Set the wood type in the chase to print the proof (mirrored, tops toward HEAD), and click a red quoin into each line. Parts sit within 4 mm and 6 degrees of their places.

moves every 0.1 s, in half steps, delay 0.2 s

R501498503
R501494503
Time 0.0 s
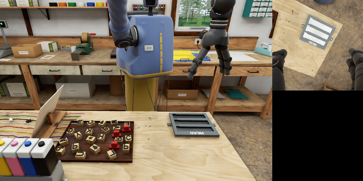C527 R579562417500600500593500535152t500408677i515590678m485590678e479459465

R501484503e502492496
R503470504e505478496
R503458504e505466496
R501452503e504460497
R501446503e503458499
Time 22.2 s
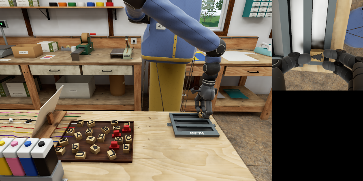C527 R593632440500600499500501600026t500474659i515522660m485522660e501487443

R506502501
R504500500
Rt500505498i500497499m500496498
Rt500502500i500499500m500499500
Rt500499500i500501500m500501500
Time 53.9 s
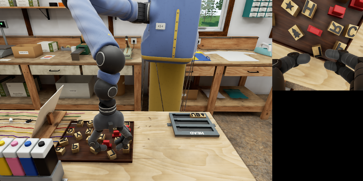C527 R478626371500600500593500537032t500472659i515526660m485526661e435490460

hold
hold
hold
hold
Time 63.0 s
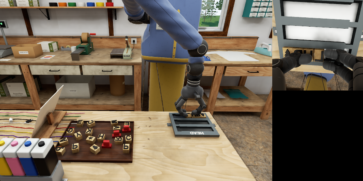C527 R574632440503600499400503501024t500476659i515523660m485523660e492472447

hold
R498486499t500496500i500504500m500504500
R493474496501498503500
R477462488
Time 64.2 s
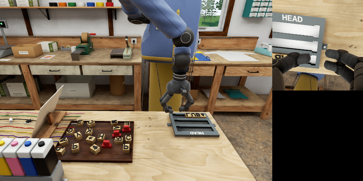C527 R549618426501600500400501495032t500472659i515526660m485526660e472458454

R401494444499494502500e413540519
R401500444499494502500e410552520
R402506445499494502500e427548517
R403512448499494502500e431554518
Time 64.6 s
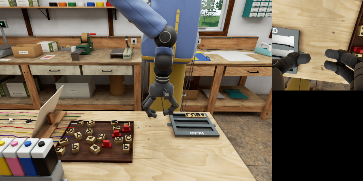C527 R527616413501600500400501492032t500472659i515526660m485526660e451464459

R408514448499496502500e447546514
R420520455499496502500e466536509
R434522462e472540505
R452524474499498502500e470552504
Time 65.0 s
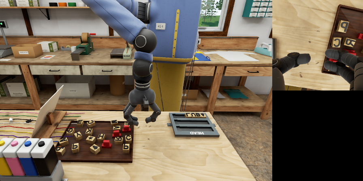C527 R508618403501600500401501488032t500472659i515526660m485526660e436474463

R467524482e478546502
R481520490e495528497
R496512495
R502504501
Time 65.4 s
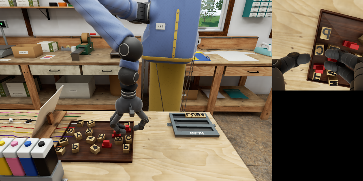C527 R494624395500600501401500486032t500472659i515526660m485526660e430483464

R502498501
hold
hold
R503508504500498500500t500504500i500496500m500496500
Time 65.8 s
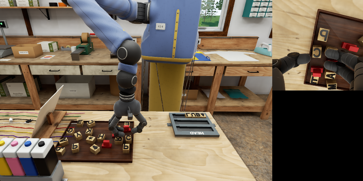C527 R493626394500600500401500486032t500472659i515526660m485526660e430484464

R504518505t500504499i500498499m500498499
R504522505t500503500i500497500m500497500
R504522502t500502499i500499499m500499499
R502520501t500503499i500497499m500497499
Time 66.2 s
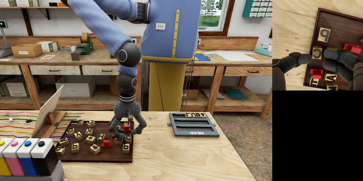C527 R493629394500600500401500485026t500476658i515524660m485524660e430485464

R502514501t500499500i500499500m500499500
R504508502t500501499i500497499m500497499
R504504502t500499501i500501501m500500501
hold
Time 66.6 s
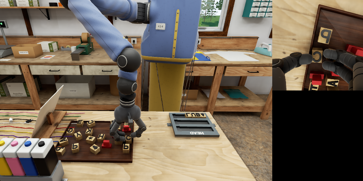C527 R493633394500600500401500485023t500477658i515522659m485522660e431488463

Rt500499501
Rt500505500i500497501m500495500
R501500503501500498500
Rt500505500i500497501m500495500
Rt500501499i500501500m500499499
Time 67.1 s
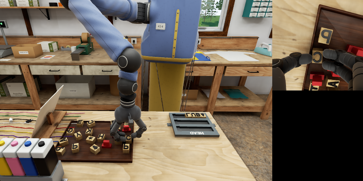C527 R493633394499600500401499485023t500476659i515521659m485522660e431489463

Rt500503497i500499499m500498498
Rt500505496i500497498m500496497
R503498504t500506497m500495498
R503494504i500496499
R502484501
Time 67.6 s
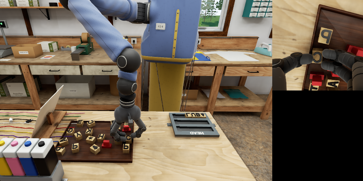C527 R493633394500600500401500485019t500478659i515519659m485519660e431489463

R502472501t500507497
R502464501
R502458501
R502466501
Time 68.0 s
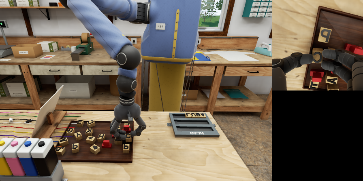C527 R493630394500600500401500485019t500479659i515520659m485520660e430487464

R504482502
hold
hold
hold
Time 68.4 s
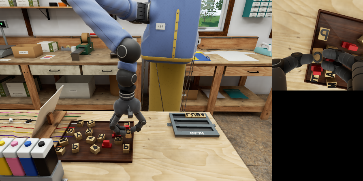C527 R493625394500600500401500485018t500479659i515520660m485520661e429483465

R507488504
R515478510500502500500
R534470521500504500500
R554468534499504502500
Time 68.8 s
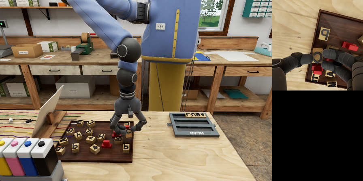C527 R494624394500600500401500485018t500479659i515520660m485520661e430483465

R577470546499504502500
R594474557499506502500e528486486
R601482561497506501500e536492481
R605486563496506500500e538496480
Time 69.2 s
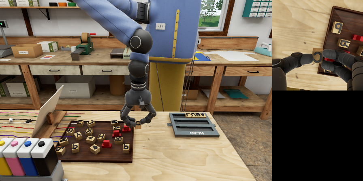C527 R507618402500600499401500489018t500479659i515520660m485520661e432480464

R605492566496506500500
R605496566496506500500
R605500566496506500500
R605506566494506499500
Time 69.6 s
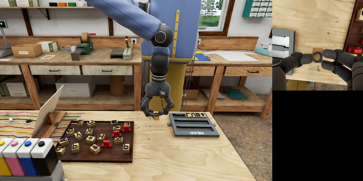C527 R529615416499600496400499493018t500479659i515520660m485520661e441478460

R602512564493506501500
R597518561493506501500
R585522553496504500500e572522471
R571524545496504498500e562522477
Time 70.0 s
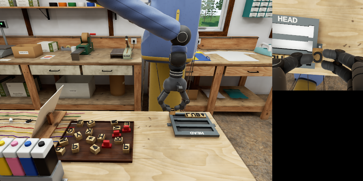C527 R550618430499600491400498498018t500479659i515520660m485520661e455480453

R554526534
R537526524498502499500
R520520513
R510514507
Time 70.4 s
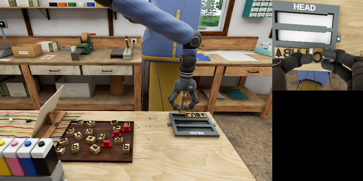C527 R564623438499599488400499501018t500479659i515520660m485520661e470485447

hold
R504500502
hold
hold
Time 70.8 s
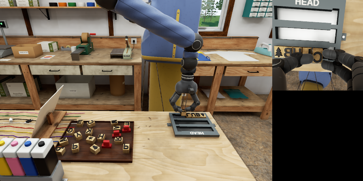C527 R566626440499599488400499501018t500479659i515520660m485520661e473488446

hold
R504502502
R504508502
R504510502
R504510502497500501500
R504508502
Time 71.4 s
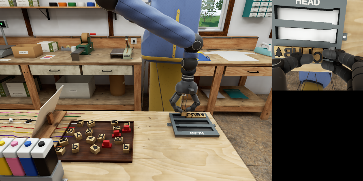C527 R566627440499599488400499501018t500479659i515520660m485520661e473489446

R504506502
hold
R502500505
R502500505503500499500
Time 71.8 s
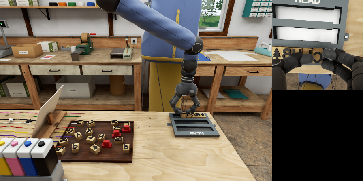C527 R567629440499599487400499501018t500479659i515520660m485520661e474490445

R501502503507500499500
R501504498512500499500
R504504497513500500500
R504504497513500500500
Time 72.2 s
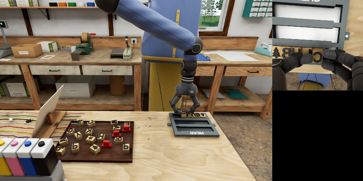C527 R566630440499599489400499501018t500479659i515520660m485520661e473491445

R506502497509500500500
R507500499504500500500
R509500500
R509500500
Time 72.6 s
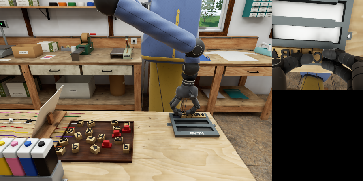C527 R567631440499600498400499501018t500479659i515520660m485520661e473493445

hold
R504498500500500500500t500504498i500496499m500495498
Rt500501499i500499499m500498499
Rt500499500i500501500m500501500
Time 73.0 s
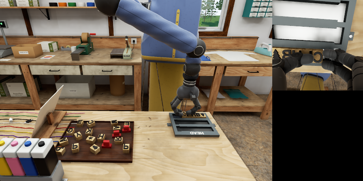C527 R568632439499600499400499501018t500480659i515520660m485520661e474493445

Rt500497500i500502500m500502500
Ri500502500m500502500
Rm500502500
Rt500498500
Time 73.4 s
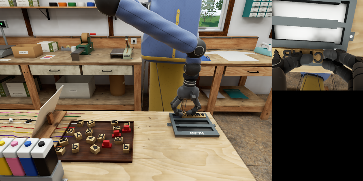C527 R568632439499600499400499501022t500478659i515522660m485522661e474494445

hold
Rt500499500m500500499
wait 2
R500488500500510500500t500496500i500504500m500504500
R496476498500522500500
R484464491500536500500
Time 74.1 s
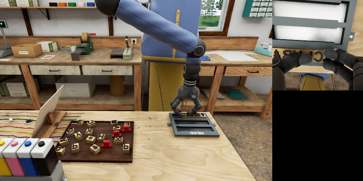C527 R568632439499600499400499501025t500476659i515523660m485523660e474494445

R468458483500548500500
R447454472500558500500
R430458462500566500500e428484525
R419464456500572500500
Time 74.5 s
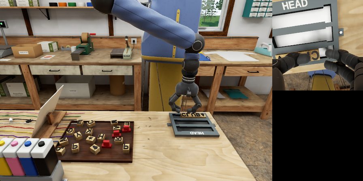C527 R564625437500600499403500526032t500472659i515526660m485527660e468491447

R416468454500578500500
R414474453499582502500
R415480452499586502500e429508530
R413484451499590502500e445480530
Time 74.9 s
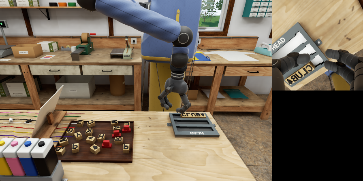C527 R549618429500600500425500566033t500472659i515527660m485527660e450489453

R413488451500592500500e449472532
R412488453500594500500
R412490453499594502500
R412494453499596502500e452518526
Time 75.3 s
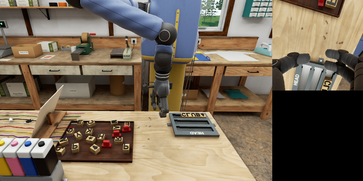C527 R528614417500600500490500599033t500472659i515527660m485527660e437486460

R412498453499596502500e467490523
R412498453499594502500e467494523
R413498451499592502500e466516520
R410504452499590502500e464532519
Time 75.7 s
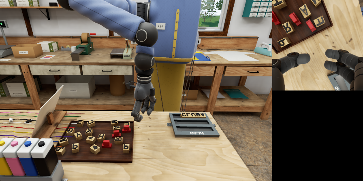C527 R508613406500600500558499582033t500472659i515527660m485527660e426487466

R410508452499588502500e471532516
R412510453499584502500e483512511
R412512453499580502500e489504508
R416516454498574504500e491518504
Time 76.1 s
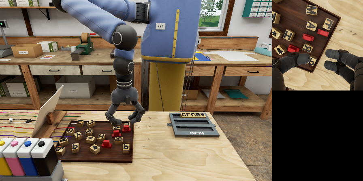C527 R488614395501600501596499527033t500472659i515527660m485527660e419491470

R422520456498566504500e488532505
R432524461497560501500e493540501
R444526470497552501500
R460526478499538502500
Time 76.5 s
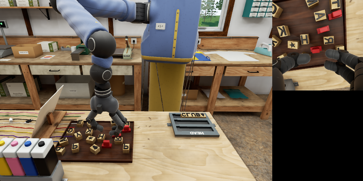C527 R469618385500600501596500472033t500472659i515527660m485527660e417494472

R474526486499524502500
R488518493
R497512501499502502500
hold
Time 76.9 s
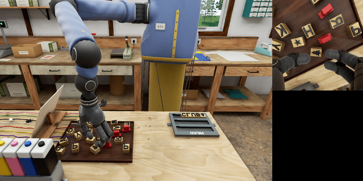C527 R459624379501600501583500444033t500472659i515527660m485527660e416501472

hold
R502496501
hold
R502498501
